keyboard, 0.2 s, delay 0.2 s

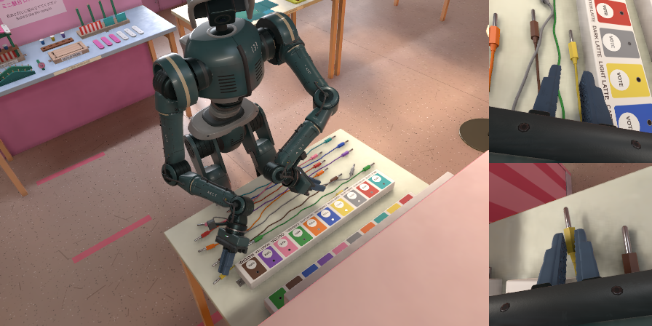R -165 1086 670, -33 66 -68, -64 37 68, 11. L 171 1043 964, 75 62 24, 37 -9 -93, 23. Base. Camera 1119, -6 68 73, 100 9 0

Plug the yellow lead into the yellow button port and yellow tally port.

R> a24 r17 w19 x11 L> a3 r1 s3
